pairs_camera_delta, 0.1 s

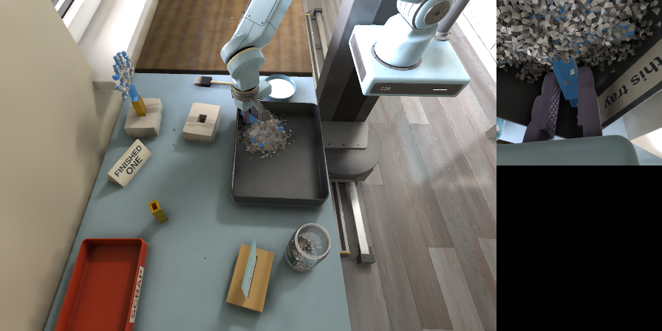R -1 -135 770, 6 57 82, -74 58 -35, 19. Base. Camera 614, 1 -51 -86

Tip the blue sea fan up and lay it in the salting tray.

position x=+0 y=+0 z=+0 grip=-3
